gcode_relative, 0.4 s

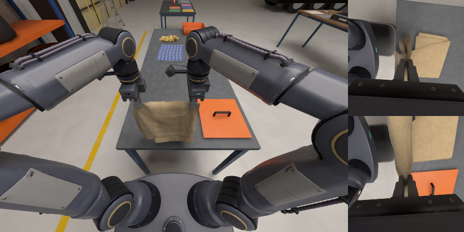R 374 -73 1114, 0 0 -100, 100 0 0, 8. L 373 144 1113, 0 0 -100, 100 0 0, 6. Base. Head 0 52. Camera 47 1 1459, 61 0 -79, 0 -100 0

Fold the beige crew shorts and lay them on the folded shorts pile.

T1 G91 G1 X12.9 Y1.0 Z-30.1 A0.0 B0.0 C0.0 S4.3
T2 G91 G1 X12.6 Y1.4 Z-30.2 A0.0 B0.0 C0.0 S4.4
